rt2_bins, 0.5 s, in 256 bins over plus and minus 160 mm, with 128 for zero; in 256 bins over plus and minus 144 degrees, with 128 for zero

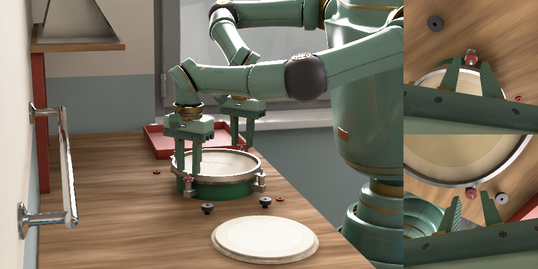R 398 -92 85, -1 0 -100, 71 -71 0, 32. L 579 85 86, 0 0 -100, 71 -71 0, 32. Base. Camera 877 1514 583, -22 -94 -28, -97 22 0

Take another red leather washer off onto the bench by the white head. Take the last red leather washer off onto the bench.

0 128 128 115 128 128 128 181 129 128 115 128 128 128 181 128 128 128
